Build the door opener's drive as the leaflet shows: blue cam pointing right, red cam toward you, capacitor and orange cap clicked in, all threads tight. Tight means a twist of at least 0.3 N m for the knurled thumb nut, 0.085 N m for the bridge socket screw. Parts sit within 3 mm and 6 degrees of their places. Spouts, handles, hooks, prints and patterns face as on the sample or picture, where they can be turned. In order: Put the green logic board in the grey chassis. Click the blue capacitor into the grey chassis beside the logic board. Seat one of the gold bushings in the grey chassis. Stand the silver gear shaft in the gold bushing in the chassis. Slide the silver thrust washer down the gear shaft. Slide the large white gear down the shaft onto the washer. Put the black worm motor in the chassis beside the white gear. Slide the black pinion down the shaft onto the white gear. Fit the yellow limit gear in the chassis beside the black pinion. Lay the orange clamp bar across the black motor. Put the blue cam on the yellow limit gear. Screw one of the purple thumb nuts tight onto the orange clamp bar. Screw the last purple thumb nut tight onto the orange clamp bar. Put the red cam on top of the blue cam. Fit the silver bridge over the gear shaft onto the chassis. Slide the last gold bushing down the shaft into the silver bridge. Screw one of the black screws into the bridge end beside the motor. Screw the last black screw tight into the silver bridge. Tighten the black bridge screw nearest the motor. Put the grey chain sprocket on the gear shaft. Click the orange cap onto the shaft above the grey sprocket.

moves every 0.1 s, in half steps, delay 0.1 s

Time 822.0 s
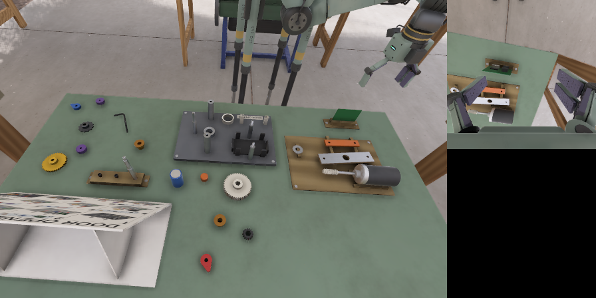C553 R627605394500600500599500513120e659563476

hold
R498490499500492500500
R496476498500480500460
R485474494500462500460
R472488489500446500460
R464504483500436500460e490486477
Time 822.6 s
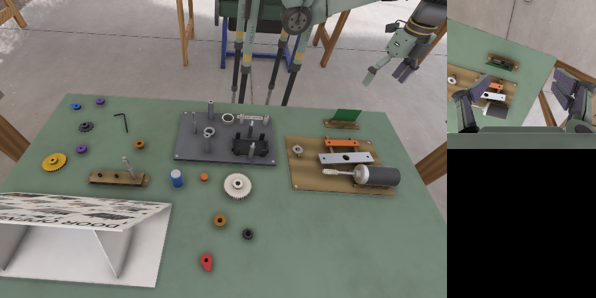C553 R625601393500600500593500537103e657559475

R464514483500434500460e496500472
R466522484500434500460e495502474
R467524485500432500460e499512471
R467524486500434500460e497508475
R469526487500434500460e502514475
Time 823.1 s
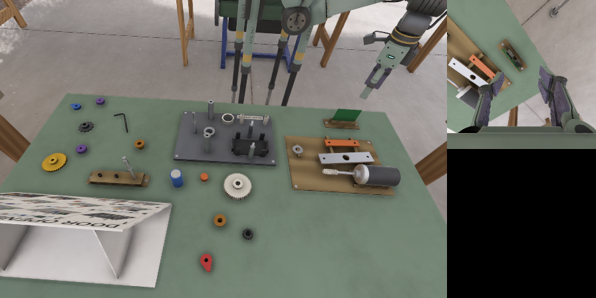C553 R615606389500600500556500583057e656560468

R472530489500434500461e502516475
R477534488500434500500e499508482
R484536491500444500500e500508489
R491534496498460499500e508526490
R496526498497478501500e512534492
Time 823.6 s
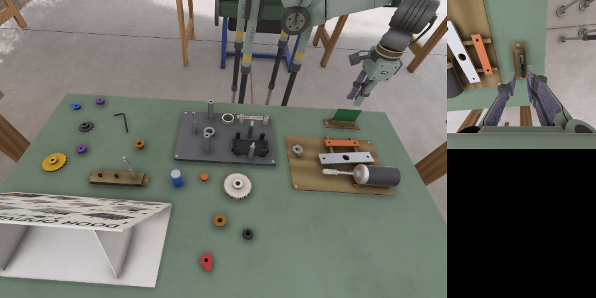C553 R610615386500600500508500600018e656563463

R498512499499492502500e508520497
R500502500500498500500e501504498
hold
hold
R500508500
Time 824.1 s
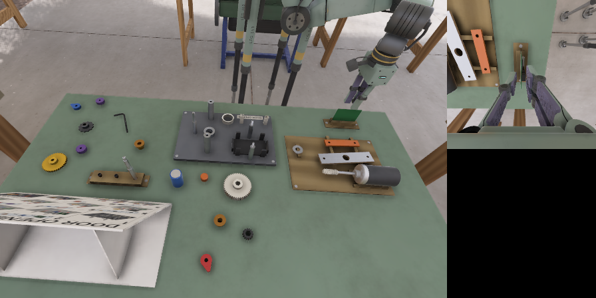C553 R610617386500600500504500600018e657566463

R499518497
R500528496
R500532496
R500530500
R500524500
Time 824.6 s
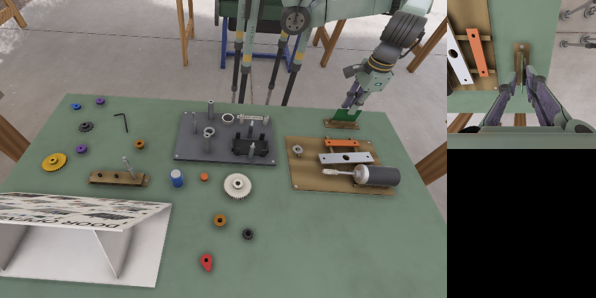C553 R610622386500600500504500600018e658568462

R500514500
R500506500
hold
R500500500500500500482
hold
hold
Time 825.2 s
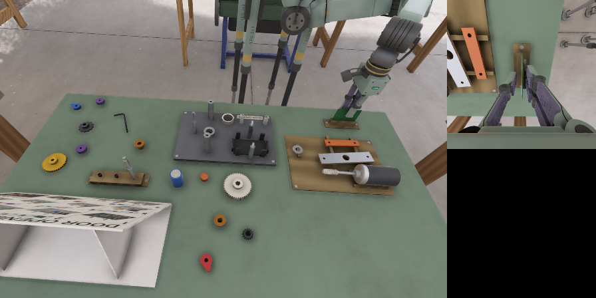C553 R610625386500600500504500600014e658569462

hold
hold
hold
hold
hold
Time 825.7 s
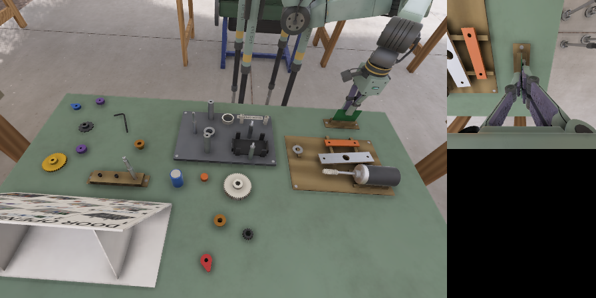C553 R610625386500600500504500600001e658569462

hold
hold
R500482500
R497464501
R481452499
R456450497
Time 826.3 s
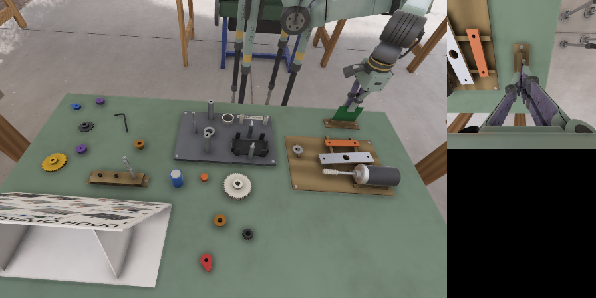C553 R608619386500600500504500600001e657567462

R422460494
R393470491
R380482492e462496420
R376486491e457506414
R378488491
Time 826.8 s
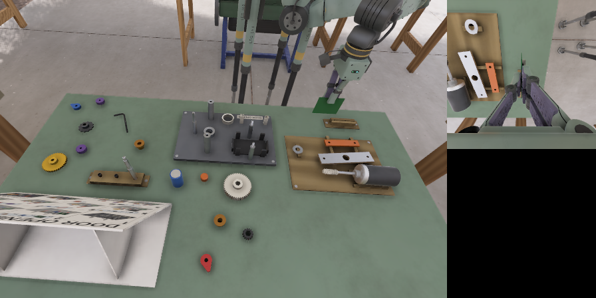C553 R582612384501600500504500600001e648562445

R378488491
R377486493e434500417
R376488493500502500500e428510412
R378490491
R380492492
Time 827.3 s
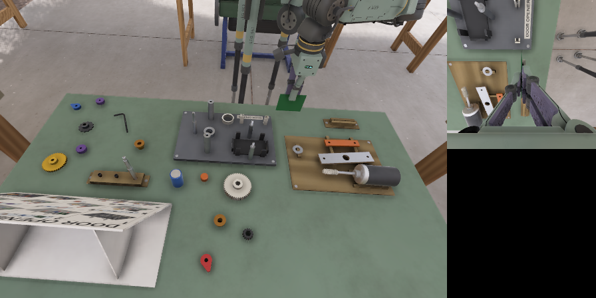C553 R551609383501600501504499600001e629561425

R388500493
R407512495
R443524496
R475530498
R496522498
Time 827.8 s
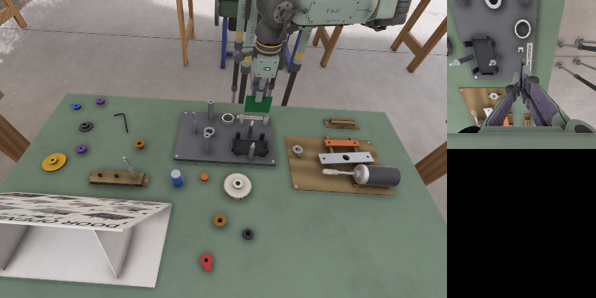C553 R531611382501600501504499600001e614559415

R500510500499500502500
hold
hold
hold
R501500498
R499500497
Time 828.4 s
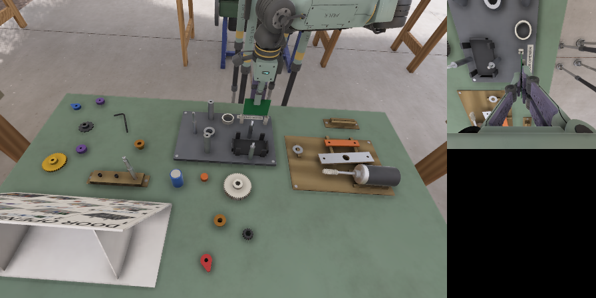C553 R531613382500600500504500600001e615561415

R499504497
R498510499
R500512500
R500512500
R500510500
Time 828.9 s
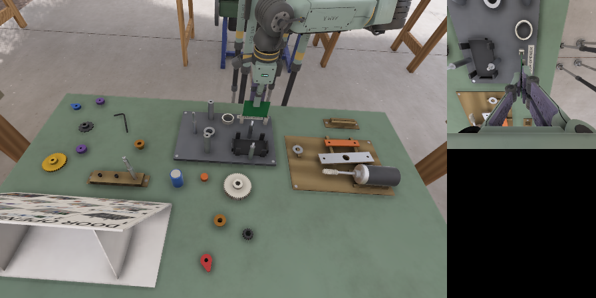C553 R531616382500600500505500600001e614562415

R500512500
R500512500
R500512500
R500510500
R500510500
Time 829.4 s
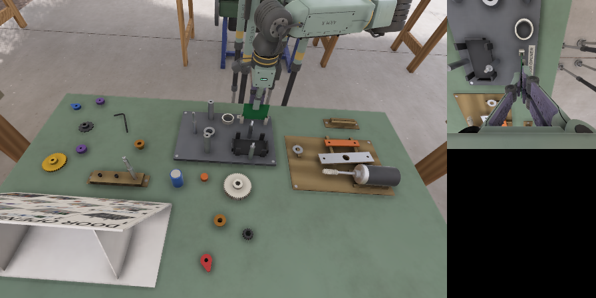C553 R531618382500600500505500600001e615563414

R500512500
R500512500
R500510500
R500510500
R500510500
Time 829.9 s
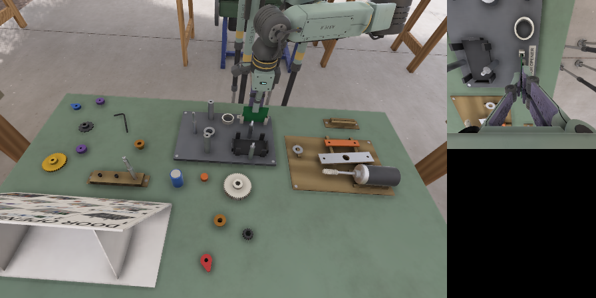C553 R531621382500600500504500600001e615564414

R500510500
R500506500
hold
hold
R500500500500500500510
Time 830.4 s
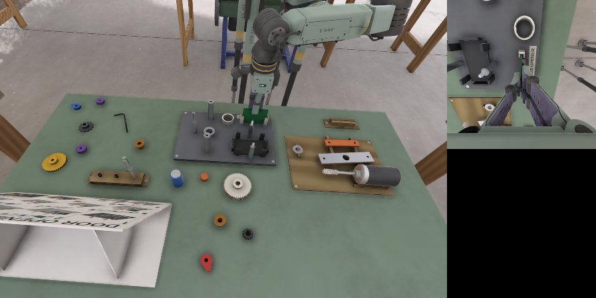C553 R531623382500600500504500600001e615565413

R500500500500500500505
hold
hold
hold
hold
R500482500
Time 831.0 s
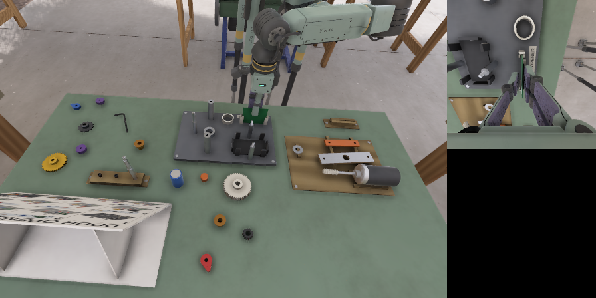C553 R531623382500600500504500600011e615565413

R500458500
R500434500
R500424500
R500436500e491490501
R500456500e493512491
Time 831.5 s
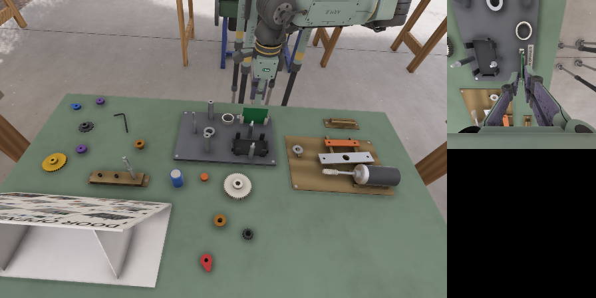C553 R531608382500600500504500600011e614559415

R500480500e496516490
hold
hold
hold
B500499500
B501496500
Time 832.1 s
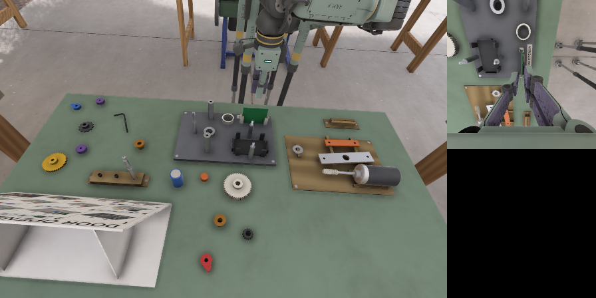C553 R531605382500600500505500600011e613561414

B503491500
B505486500
B506481500
B507477500
B508473500
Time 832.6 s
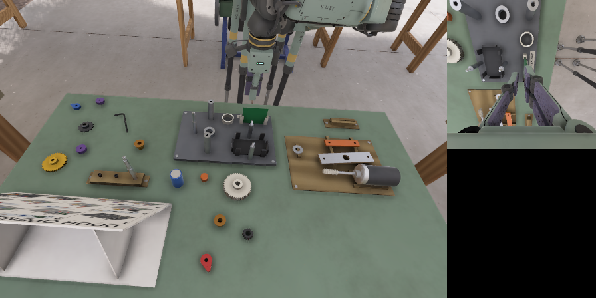C553 R524605378500600500505500600011e606561411

B510469501
B511466501
B512462501
B512460500
B513458500
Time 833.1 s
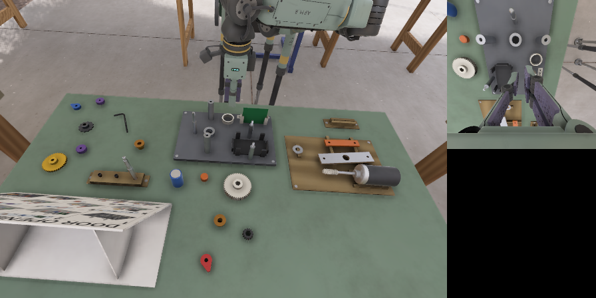C553 R507605370500600500504500600011e589561403

B514456500
B514455501
B514454500
B514453500
B514455500
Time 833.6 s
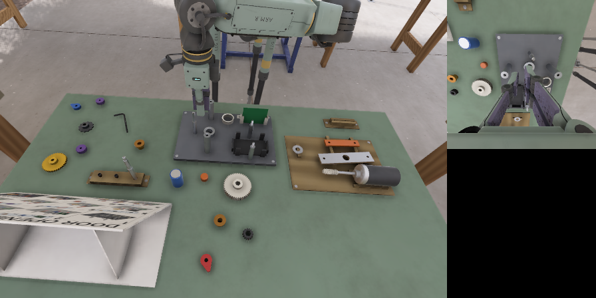C553 R485605360500600500504500600011e567561392

B514455501
B514457501
B513458501
B512460500
B511464500
